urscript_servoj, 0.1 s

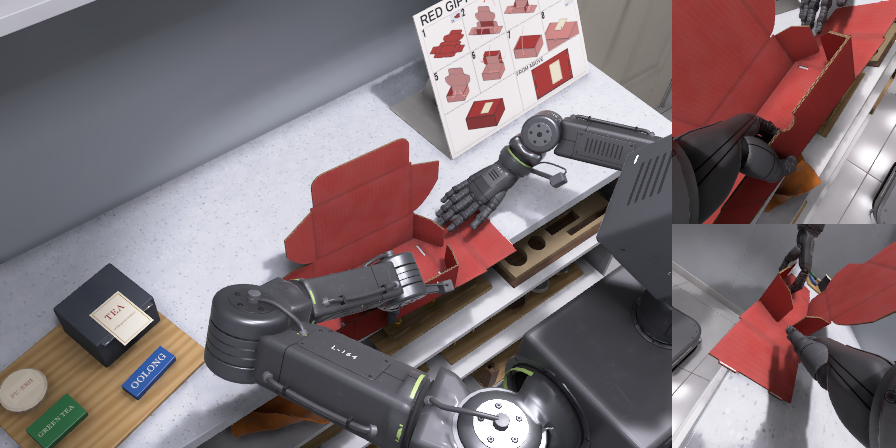R joints 40 54 -54 90 95 -61 -60, 485 -232 863, 0 0 -100, 20 98 0, 24, tips 46 87 62, 22 118 84, 3 129 86, -15 122 82, -33 103 71. L joints 88 30 -120 117 47 -59 86, 411 55 874, -23 7 -97, -92 31 24, 31, tips 17 -36 102, 17 -79 106, 3 -80 105, -10 -81 102, -23 -80 90. Torso joints 770. Base. Camera -92 536 2021, 49 -36 -79, -59 -81 1
servoj([0.7000, 0.9364, -0.9387, 1.5624, 1.6542, -1.0692, -1.0523]) # right
rq_move(180) # right
set_thumb([0.046, 0.087, 0.062]) # right
set_index([0.022, 0.118, 0.084]) # right
set_middle([0.003, 0.129, 0.086]) # right
set_ring([-0.015, 0.122, 0.082]) # right
set_little([-0.033, 0.103, 0.071]) # right
servoj([1.5374, 0.5254, -2.0978, 2.0491, 0.8203, -1.0312, 1.5021]) # left
rq_move(158) # left
set_thumb([0.017, -0.036, 0.102]) # left
set_index([0.017, -0.079, 0.106]) # left
set_middle([0.003, -0.080, 0.105]) # left
set_ring([-0.010, -0.081, 0.102]) # left
set_little([-0.023, -0.080, 0.090]) # left
set_torso([0.770])
set_base([0.000, 0.000, 0.0000])

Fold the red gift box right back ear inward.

servoj([0.6849, 0.9099, -0.9656, 1.6475, 1.5918, -1.0395, -0.9689]) # right
set_thumb([0.047, 0.087, 0.063]) # right
set_index([0.022, 0.120, 0.082]) # right
set_ring([-0.015, 0.121, 0.082]) # right
servoj([1.5268, 0.5081, -2.1060, 2.0131, 0.8614, -1.0176, 1.4736]) # left
rq_move(164) # left
set_thumb([0.018, -0.042, 0.100]) # left
set_index([0.018, -0.082, 0.106]) # left
set_middle([0.004, -0.084, 0.105]) # left
set_little([-0.023, -0.082, 0.089]) # left
set_torso([0.769])
set_base([0.000, 0.000, 0.0002])
